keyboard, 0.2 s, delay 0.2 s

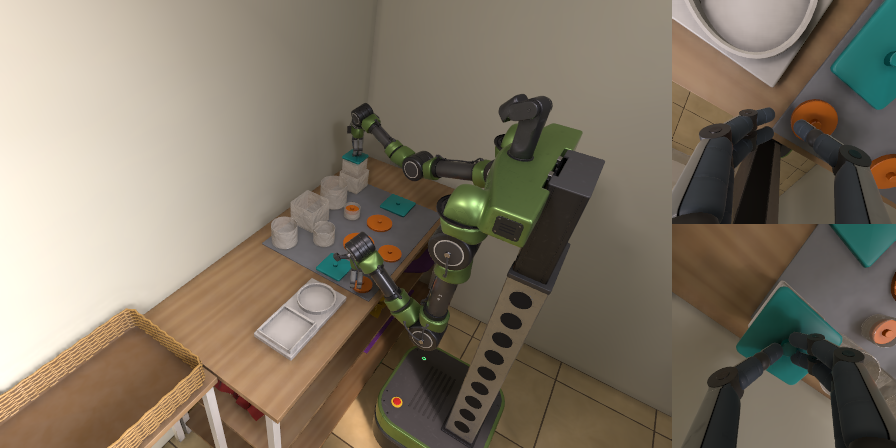R 141 1010 1806, 1 100 1, 18 1 -98, 7, tips 0 -10 145, 12 14 146, -12 14 146. L 126 1123 1082, 0 100 0, 8 0 100, 21, tips 0 19 145, 12 -18 147, -12 -18 146. Base. Camera 2009, 3 63 78, 100 -5 0

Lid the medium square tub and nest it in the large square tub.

R> f28 s1 x7 L> x1
